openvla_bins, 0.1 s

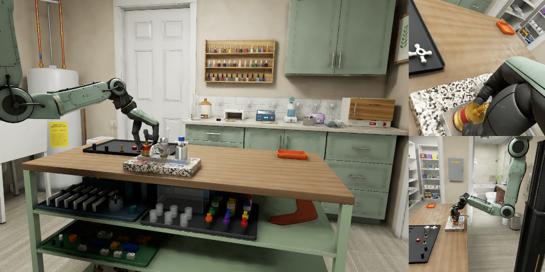R -240 40 1100, -2 99 17, 93 -4 37, 16, tips 20 31 148, 21 81 150, 8 52 85, -13 48 75. Base. Camera 1143, 2 -99 -17

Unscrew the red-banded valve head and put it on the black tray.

128 128 128 129 107 125 2 128 128 128 128 128 128 128 128 127 128 128 127 128 128 128
